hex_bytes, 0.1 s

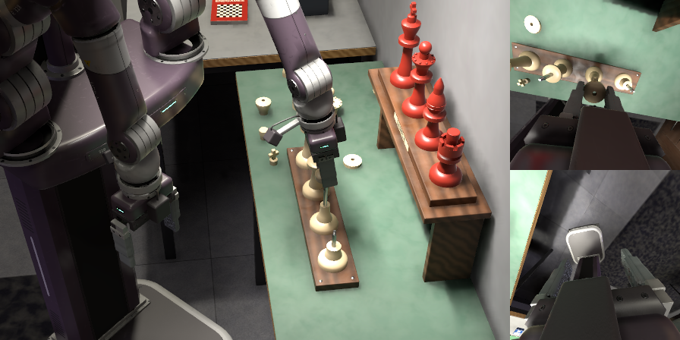R -198 961 910, 0 100 0, -64 0 -77, 94. L 116 1000 1119, 17 98 2, 15 0 -99, 40. Base. Camera 1163, -1 66 75, 100 2 0

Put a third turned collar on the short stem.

80080080080080080000080580A80D800800800A1E800800800
